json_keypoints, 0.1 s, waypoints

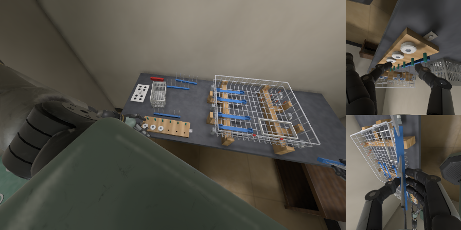R 489 -445 289, 46 46 -76, -78 -20 -60, 9, tips 0 -15 145, 23 12 146, 0 12 146, -23 12 147. L 306 375 71, 53 -43 -73, 62 79 -1, 50, tips 0 35 145, 23 -102 129, 0 -33 147, -23 -102 129. Base. Camera 110 37 733, 45 28 -85, 54 -84 0
{"right": {"points": [433.4, -500.2, 380.5, 500.3, -442.3, 298.1, 477.5, -448.3, 280.6], "thumb": [0.0, -15.1, 144.5], "index": [23.0, 12.0, 146.1], "middle": [0.0, 11.9, 146.5], "ring": [-23.0, 11.5, 146.5]}, "left": {"points": [241.8, 426.7, 158.4, 327.5, 403.1, 70.5, 284.2, 347.8, 71.1], "thumb": [0.0, 35.2, 144.8], "index": [23.0, -102.3, 129.1], "middle": [0.0, -32.7, 146.6], "ring": [-23.0, -102.3, 129.1]}, "base": [0.0, 0.0, 0.000]}

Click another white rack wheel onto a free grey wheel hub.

{"right": {"points": [433.3, -500.7, 380.8, 496.3, -443.9, 295.3, 480.8, -448.0, 283.5], "thumb": [0.0, -3.4, 139.8], "index": [23.0, 5.3, 143.4], "middle": [0.0, 5.8, 144.4], "ring": [-23.0, 4.7, 143.7]}, "left": {"points": [239.9, 432.7, 136.2, 324.3, 407.3, 48.3, 283.2, 355.9, 48.3], "thumb": [0.0, 33.2, 144.9], "index": [23.0, -103.2, 129.4], "middle": [0.0, -29.7, 146.6], "ring": [-23.0, -103.2, 129.4]}}
